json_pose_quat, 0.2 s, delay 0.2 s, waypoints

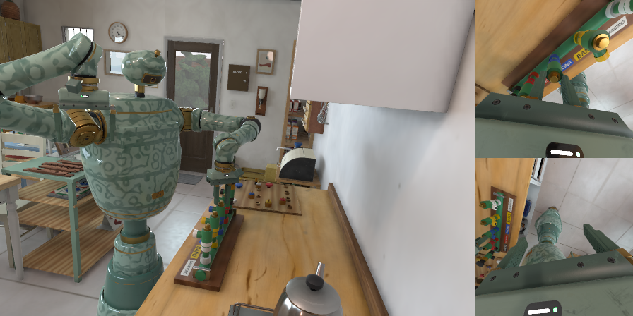R 252 -331 442, 0 0 -100, -50 -87 0, 110. L 409 71 184, 0 0 -100, -48 -88 0, 30. Base. Camera 999 -735 619, -53 80 -26, 82 57 8
{"right": {"position": [0.252, -0.331, 0.442], "rotation": [0.000, 0.967, -0.256, 0.000], "gripper": 0.110}, "left": {"position": [0.409, 0.071, 0.184], "rotation": [0.001, -0.969, 0.248, 0.001], "gripper": 0.030}, "base": [0.000, 0.000, 0.000]}

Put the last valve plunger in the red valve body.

{"right": {"position": [0.251, -0.331, 0.442]}, "left": {"position": [0.408, 0.085, 0.216], "rotation": [0.001, -0.968, 0.253, 0.000]}}
